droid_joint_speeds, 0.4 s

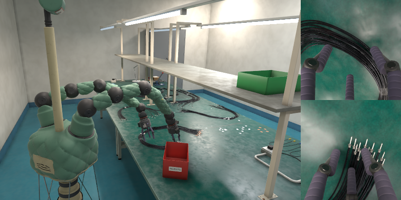R joints 39 54 2 74 -35 21 139, 578 -596 25, 28 -19 -94, 42 -86 30, 41. L joints -48 87 -1 56 3 39 97, 437 -424 69, -5 -34 -94, -79 59 -17, 70. Torso joints 235. Camera -936 -1028 807, 88 39 -28, 41 -91 2

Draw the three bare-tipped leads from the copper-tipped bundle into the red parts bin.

[-0.08, -0.04, 0.07, 0.03, -0.19, -0.01, 0.26, 0.60, 0.00, -0.01, 0.00, 0.01, 0.00, -0.01, 0.00, 0.31, 0.000]
